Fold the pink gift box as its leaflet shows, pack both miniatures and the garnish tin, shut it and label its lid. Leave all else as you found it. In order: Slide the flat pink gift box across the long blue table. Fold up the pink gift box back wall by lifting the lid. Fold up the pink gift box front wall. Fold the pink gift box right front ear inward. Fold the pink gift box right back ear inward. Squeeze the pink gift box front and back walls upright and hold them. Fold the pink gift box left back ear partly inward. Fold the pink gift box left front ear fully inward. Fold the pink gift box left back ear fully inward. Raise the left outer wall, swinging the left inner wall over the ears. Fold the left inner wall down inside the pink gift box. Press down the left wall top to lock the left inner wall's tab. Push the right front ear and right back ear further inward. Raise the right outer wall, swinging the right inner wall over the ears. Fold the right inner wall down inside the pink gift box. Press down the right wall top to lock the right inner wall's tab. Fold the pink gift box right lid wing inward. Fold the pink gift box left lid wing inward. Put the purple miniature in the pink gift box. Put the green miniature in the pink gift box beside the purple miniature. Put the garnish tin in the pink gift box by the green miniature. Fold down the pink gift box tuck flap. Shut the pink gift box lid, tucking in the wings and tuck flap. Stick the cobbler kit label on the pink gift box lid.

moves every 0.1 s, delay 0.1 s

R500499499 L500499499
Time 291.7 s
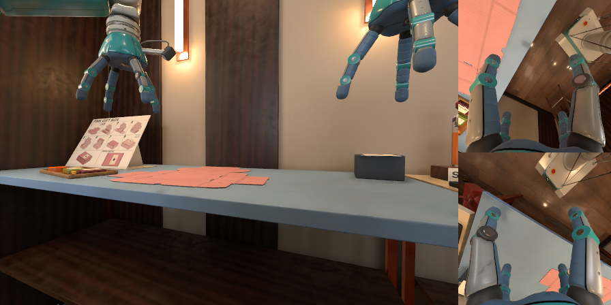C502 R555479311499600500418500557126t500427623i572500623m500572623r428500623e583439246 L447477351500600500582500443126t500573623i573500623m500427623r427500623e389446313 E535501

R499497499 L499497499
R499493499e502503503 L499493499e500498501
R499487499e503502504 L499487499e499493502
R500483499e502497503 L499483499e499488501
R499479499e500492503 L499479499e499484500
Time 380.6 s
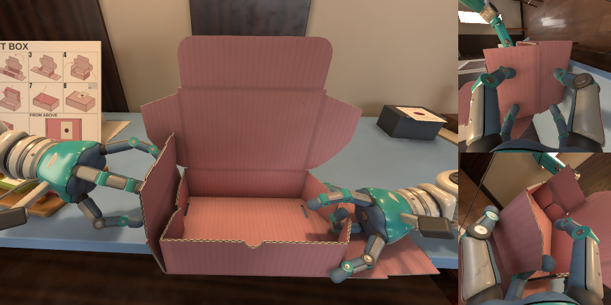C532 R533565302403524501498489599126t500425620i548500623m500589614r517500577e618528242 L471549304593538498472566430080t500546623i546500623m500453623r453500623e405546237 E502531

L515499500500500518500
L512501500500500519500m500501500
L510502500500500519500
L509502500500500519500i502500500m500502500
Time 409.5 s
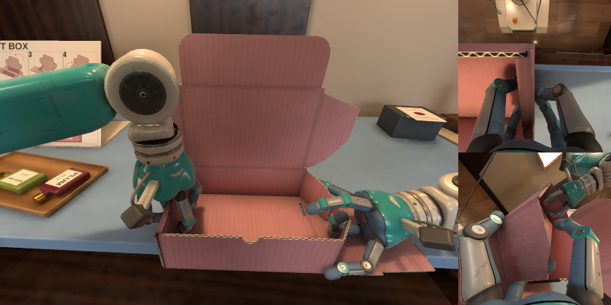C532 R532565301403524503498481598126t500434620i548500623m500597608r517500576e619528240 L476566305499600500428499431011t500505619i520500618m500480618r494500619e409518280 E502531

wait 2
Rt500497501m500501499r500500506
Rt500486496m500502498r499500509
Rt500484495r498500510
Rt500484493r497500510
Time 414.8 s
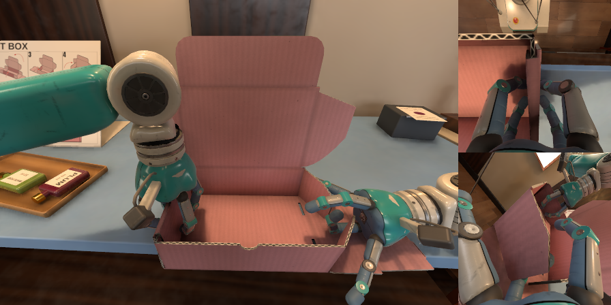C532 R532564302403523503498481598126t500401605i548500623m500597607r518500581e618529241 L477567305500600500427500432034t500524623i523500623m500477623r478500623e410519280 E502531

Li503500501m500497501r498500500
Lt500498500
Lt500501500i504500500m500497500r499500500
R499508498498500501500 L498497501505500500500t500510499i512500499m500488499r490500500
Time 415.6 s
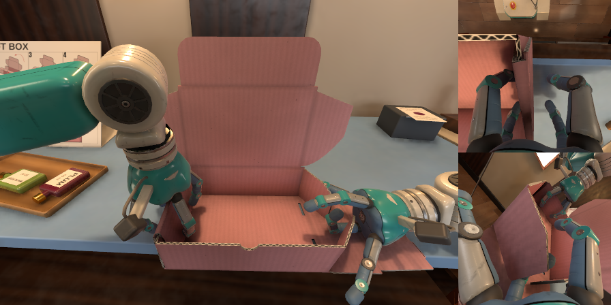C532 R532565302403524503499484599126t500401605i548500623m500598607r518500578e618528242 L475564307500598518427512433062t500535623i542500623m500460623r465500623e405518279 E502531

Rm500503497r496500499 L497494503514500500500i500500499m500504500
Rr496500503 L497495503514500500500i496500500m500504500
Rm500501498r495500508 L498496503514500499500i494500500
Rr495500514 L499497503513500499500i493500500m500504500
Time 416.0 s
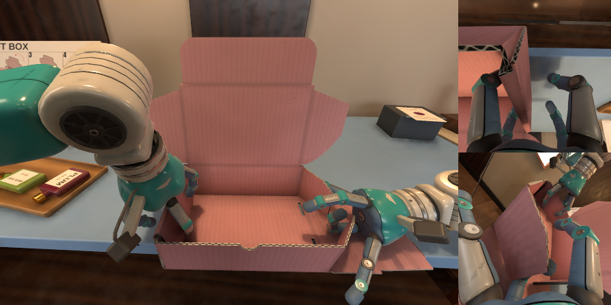C532 R532565302403525502498484599126t500401605i548500623m500600605r517500574e618528242 L474562308501592538427527437059t500535623i543500623m500462623r464500623e402519278 E502531

Rr495500514 L499496503513500500500i492500500m500504499
Rm500502498r494500515 L498496503514500500500i492500500
Rr494500514 L498496503514500500500i492500499
Rm500501498r493500512 L499496503514500500500i492500499
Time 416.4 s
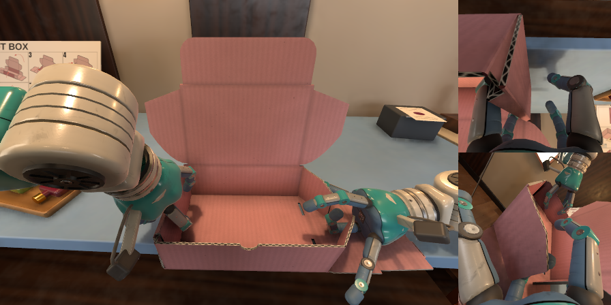C532 R532565302403525502499485599126t500401605i548500623m500599605r519500580e618528242 L474561310502584554427538443057t500535623i539500623m500465623r464500623e401520276 E502531

Rm500499500r493500508 L499497503514500500500
Rm500499501r492500503 L498502502509500500500i493500499
Rm500499501 L497509502
Rm500500499r492500503 L496512502i494500500m500501500
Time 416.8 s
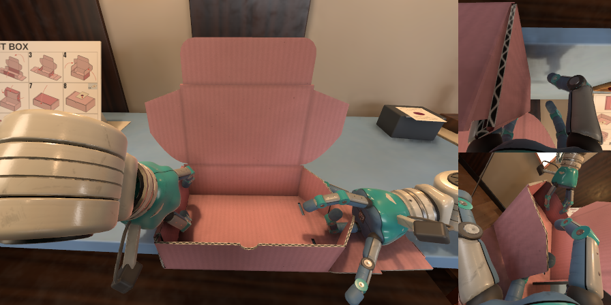C532 R532565303403524503499485599126t500401605i548500623m500599606r518500579e618528242 L474561310502574567427547450057t500535623i535500623m500465623r464500623e400521274 E502531

Rr493500503 L495513501e496501497
Rm500501498r493500505 L493514501e495500497
Rm500502498r494500508 L491516501i497500500e495502495
Rr495500513 L491516502i498500500e495504494
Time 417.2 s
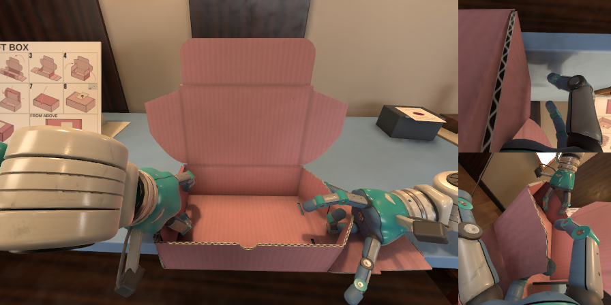C532 R532565303403524502499484599126t500401605i548500623m500599606r517500574e617529242 L474563311504575566428548449057t500535623i533500623m500465623r464500623e399522274 E502531

L491516502i499500500e496504495
Rm500497503r500500507 Le496503495
Rm500495505r499500508 Li500500501
Rr498500508 L491514502504500503500i501500500m500500501
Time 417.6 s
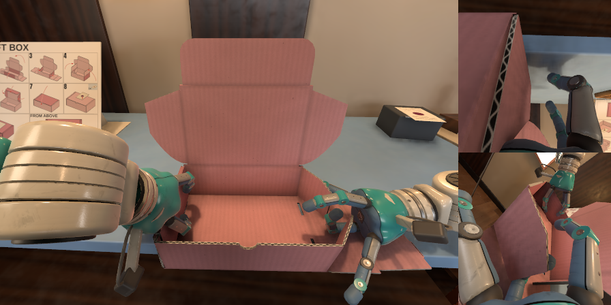C532 R532565303403524502498484599126t500401605i548500623m500599606r519500579e617529242 L473564311504577564429547448057t500535623i533500623m500465623r464500623e399522274 E502531

Rm500495504r496500507 L490516502504500504500
Rr494500504 L490517503504500506500i501500500
Rm500495504r492500503 L490518503m500501500
Rm500494505r492500503
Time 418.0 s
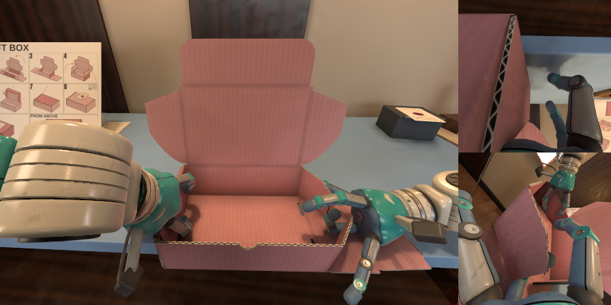C532 R532565303403524502498484599126t500401605i548500623m500598606r518500578e617529243 L473564311502577564428545448058t500535623i535500623m500464624r464500623e400522274 E502531

Rm500493506r492500503 L490517503505500504500
Lm500502499
hold
L490518503506500505500i500500499
L490520503506500507500
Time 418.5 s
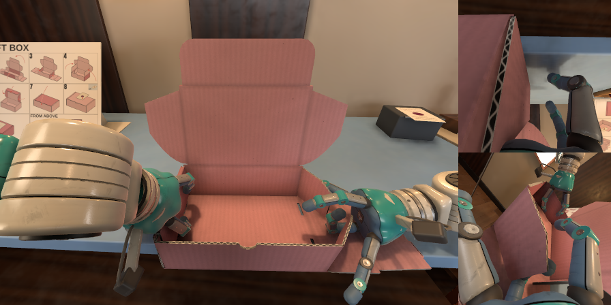C532 R532565303403524502499484599126t500401605i548500623m500598607r516500573e617529242 L473564311501577563427544447058t500535623i536500624m500464623r464500623e400522274 E502531

L490520503505500507500
hold
L490520503
Li498500500
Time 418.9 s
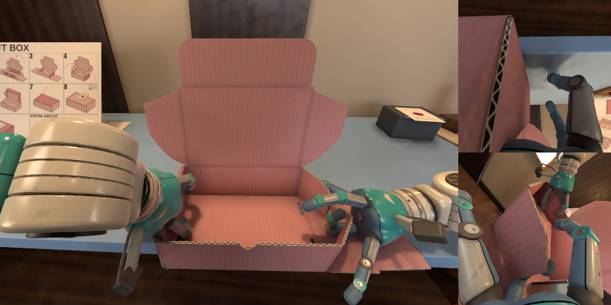C532 R532565303403524502499484599126t500401605i548500623m500597607r516500573e617529243 L473564311500578563426542448058t500535623i537500623m500464623r464500623e401522275 E502531

hold
L489520503507500506500
L489519503507500508500
L489519503506499508500i497500500
L489520503
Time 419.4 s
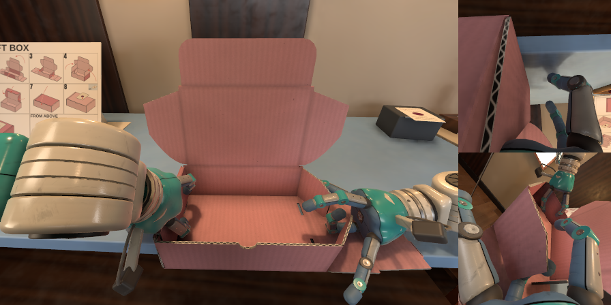C532 R532565303403524502499484599126t500401605i548500623m500597607r516500573e617529242 L473564311498578563425540448058t500535623i538500623m500464623r464500623e401522275 E502531

Lm500503499
Li495500499
hold
L488520503506499507500
L488520503506499509500i494500499
L488520503506499509500
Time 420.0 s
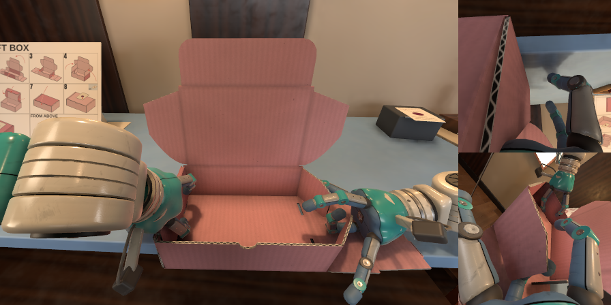C532 R532565303403524502499484599126t500401605i548500623m500597607r516500573e617529243 L473564311498578563424540448058t500535623i538500623m500464623r464500623e401522275 E502531

Li493500499
Li492500499m500502500
hold
Rt500503502m500498502r501500507 Li491500499
Rt500513511m500489509r500500508
Rt500525518r499500509 Li490500499
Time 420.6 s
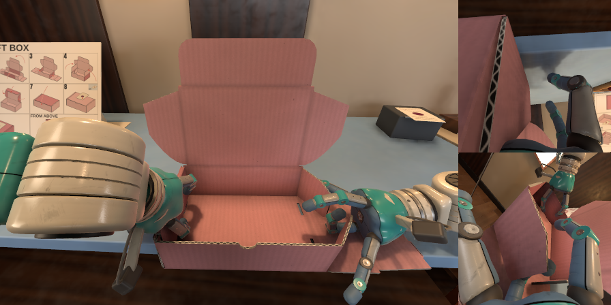C532 R532565303403524502499484599126t500402606i548500623m500598607r517500575e617529243 L473564311497577563423538449057t500535623i538500623m500464623r464500623e402522276 E502531

Rt500521514r498500511
Rt500523510r496500511 Li489500499m500502500
Rt500517505r494500510 Li489500498
Rt500516503r493500506
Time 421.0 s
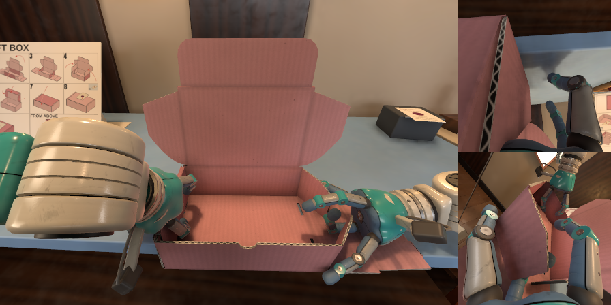C532 R532565303403524503499484599126t500428623i548500623m500596608r519500582e617529242 L473564311497577563423538449057t500535623i538500624m500464623r464500623e402522276 E502531

Rt500521503r492500503 Li488500498
Rt500528503r492500503
Rt500535503r492500503 Li487500498
hold
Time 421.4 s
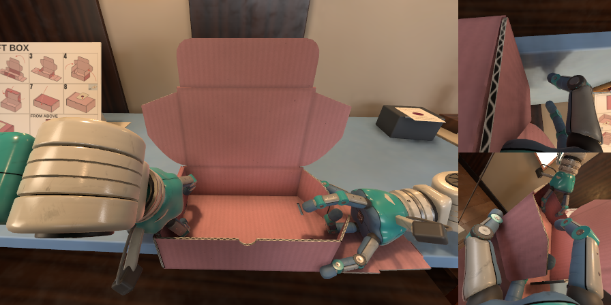C532 R532565303403524502498484599126t500433623i548500623m500597608r518500577e617529243 L473564311497578563423538449057t500535623i538500623m500465623r464500623e402522276 E502531

Li487500497
Rt500522500r500500506 Li486500497
Rt500525500r500500508 L488519503t500503500i488500497m500499500r498500500
Rr499500510 L492513502506498503500t500511500i497500499m500489500r489500500
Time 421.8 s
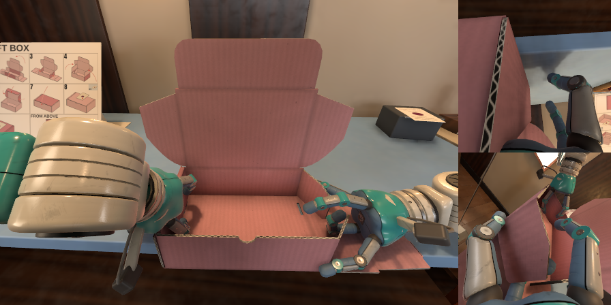C532 R532565302403524501497484599126t500436623i548500623m500597607r518500576e617529243 L473564311497578563423538449057t500535623i538500623m500465623r464500623e402522276 E502531

Rr497500511 L497504501506498499500i499500499m500487500
Rr495500510 L503498500504498497500i501500499m500489500
Rr493500508 L509492499500499495500i502500499m500495500
Rr492500503 L512492499489499496500i503500500m500499500e508496508
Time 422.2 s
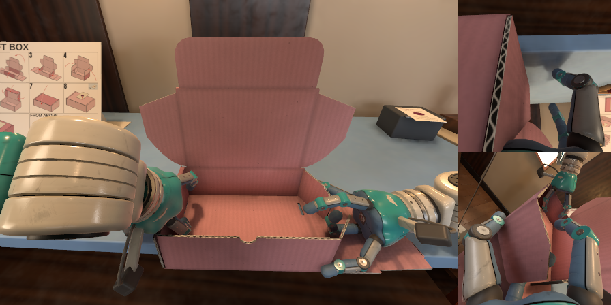C532 R532565302403525502498484599126t500436623i548500623m500597607r519500582e618528242 L474563310499578563426542447079t500546623i539500623m500453623r454500623e402522275 E502531

L510496500477500499500i507500500
R500508500 L508500501470500501500
L507502500468500501500i505500500
R501507499 L509506502470500503500
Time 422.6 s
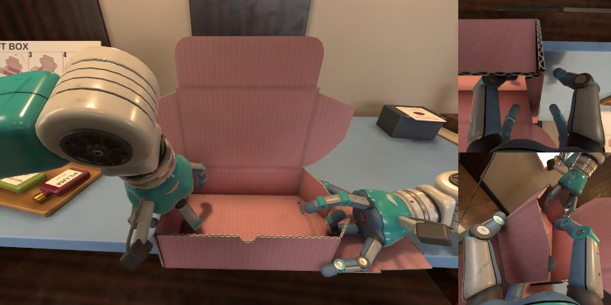C532 R532565302403524502498484599126t500436623i548500623m500597607r518500576e618528241 L478562309500595532428522435080t500546623i544500623m500453623r453500623e408519280 E502531

L510509505473500505500
R501506499 L508516505482500505500
L505521503493500504500
R502505498 L502517502
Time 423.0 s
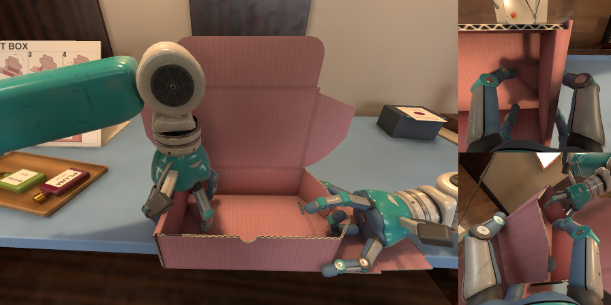C532 R532565301403524502498484599126t500437623i548500623m500597607r518500577e618528241 L481567309494600500427495432080t500546623i546500623m500453623r453500623e418518283 E502531

hold
Li501500501
Li501500502m500498501
Rt500512502m500497503r500500503
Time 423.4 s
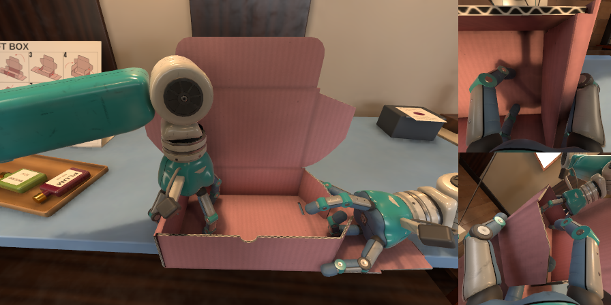C532 R532565301403524502498484599126t500438623i548500623m500598606r517500577e618529241 L482568310495600500427496432078t500546623i546500622m500455622r453500623e418518283 E502531

Rt500492500m500498501r499500505 Lm500497501
Rt500484495m500498501r499500507
R501505500t500477491m500498501r497500508 Lm500496501
Rt500478489m500495504r496500507 Li502500502
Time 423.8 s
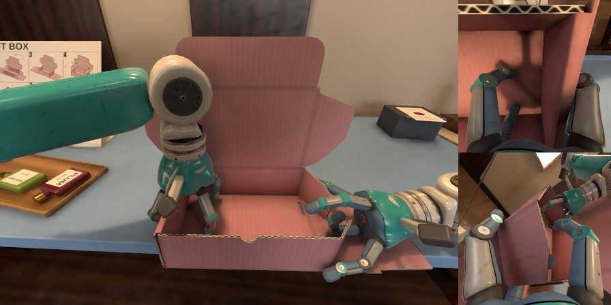C532 R532565301403524502498485599126t500428621i548500623m500598606r519500580e618528241 L482568310495600500427496432078t500546623i546500622m500455623r453500623e418518283 E502531

Rt500485492r495500505
Rt500489494r494500503 Lm500495501
Rt500492495m500497502r493500502 Li502500502
Rt500492494m500498502r493500502
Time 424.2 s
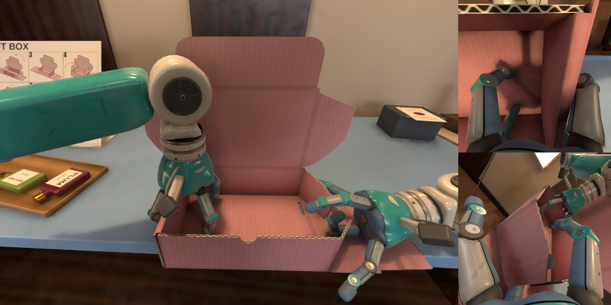C532 R532564301403523502499485599126t500407611i548500623m500598607r518500579e618529241 L482568310495600500427496432078t500546623i546500623m500455623r453500623e418518283 E502531

Rt500492493m500499501r493500504 Lm500494501
Li503500502
Rt500497497m500501500r501500506
Rt500501500
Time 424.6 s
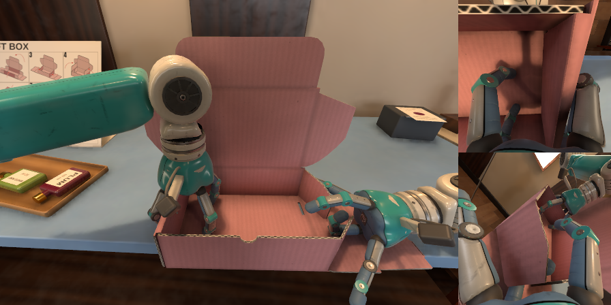C532 R532564301403523502499485599126t500399603i548500623m500599606r516500575e618529241 L482568310495600500427496432078t500546623i546500623m500455623r453500623e418518283 E502531

Rm500499500r501500507 Li504500502m500493501
R502501501t500500499m500499501r499500509
R503495503t500495496m500498502r498500508 Lr500500501
R511493504496501502500r497500506 L499509499
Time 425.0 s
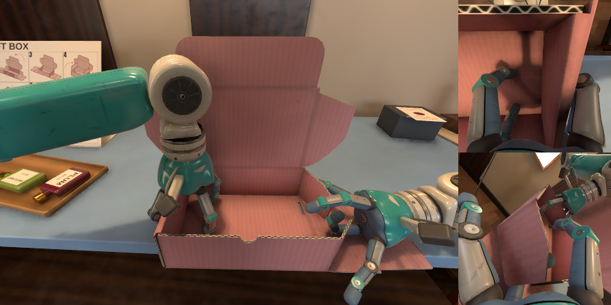C532 R533564302403523502498485599126t500403607i548500623m500598606r518500584e618528241 L482568309495600499427496432078t500546623i546500623m500455623r453500623e418518283 E502531

R520493504493502500500m500499501r498500499 L499509499501499503500i505500502m500492501
R526495504491503499500t500500499r500500495
R519497503493502499500t500501501m500501499r501500494
R508499502t500501500m500501499 Li506500501m500492500r501500499
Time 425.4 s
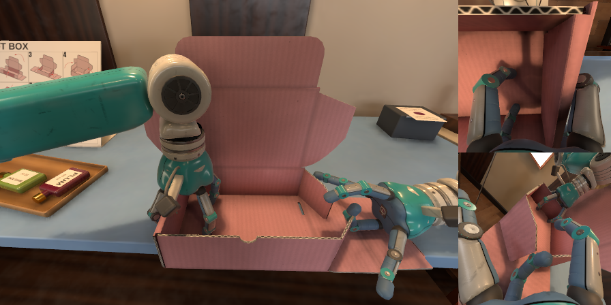C532 R541562303403524503502495600126t500400605i548500623m500597607r516500583e622525240 L482568309495600499427496432078t500546623i545500624m500454624r453500624e418518283 E502531

Rt500497497
hold
L500499500500500500500m500492500
Li507500501
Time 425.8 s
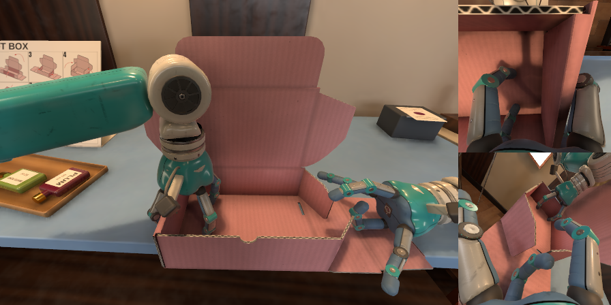C532 R541562303403525502502497600126t500399603i548500623m500598606r517500580e622525240 L482568309496600499427496432080t500546623i546500624m500453623r454500623e418518283 E502531

Li503500500m500498500r499500500
Li498500499m500504500
Li497500499m500506500
R501499500 L500500500i496500499
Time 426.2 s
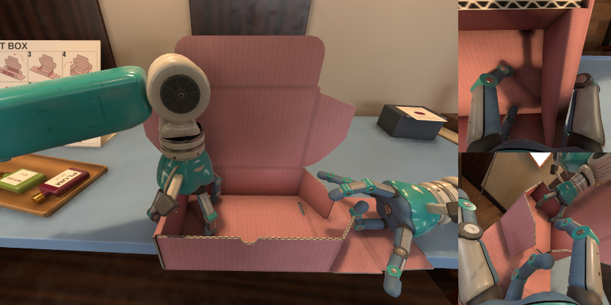C532 R541562303403524502502497600126t500398603i548500623m500598606r517500580e622525240 L482568309496600499427496432084t500546623i550500624m500449624r453500623e417518282 E502531

R506499500498501499500 L499504500501500502500
R511498501 L498508500502499504500m500504500
R515493501508498498500 Lm500504500
R516486501519495498500 L497508500m500505500
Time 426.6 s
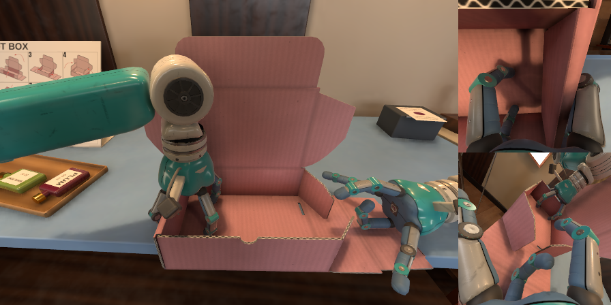C532 R546561304404526503501494600126t500398603i548500623m500598606r517500580e624523240 L482568310494600501427496431082t500546623i548500622m500451623r453500623e418518283 E502531

R517483501524493498500
R518482500525492499500 Lt500501500i498500502m500506500
R518482501525492499500 Li497500502
R517482501525493498500 Lm500507500
